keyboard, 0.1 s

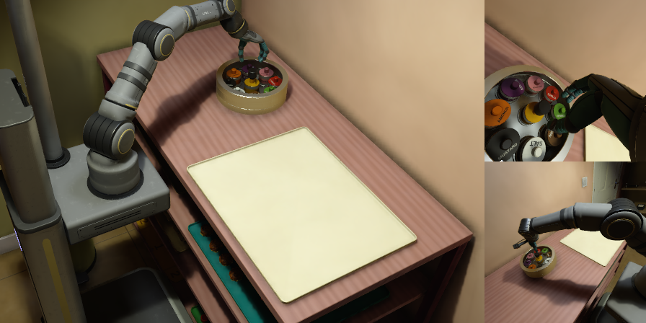R 80 995 1579, 0 100 0, 97 0 24, 47, tips 13 8 104, 18 68 106, 3 67 105. Base. Camera 1141, 3 67 74, 100 -5 0

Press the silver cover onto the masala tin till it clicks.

> a8 r8 s11 z23 index 0 1 0
